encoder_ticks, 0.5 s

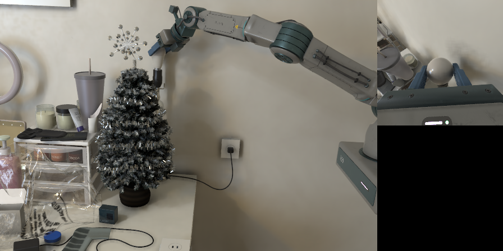R joints -12 62 -77 57 -116 -41 -4, 814 -292 505, 63 -52 -58, -65 -76 -1, 55. Torso joints 597. Camera 623 1154 668, 4 -96 -29, -100 -6 4
1907,2753,1169,2699,728,1584,2000,55,597

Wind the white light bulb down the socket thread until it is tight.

1970,2871,987,2451,591,1364,2461,50,597
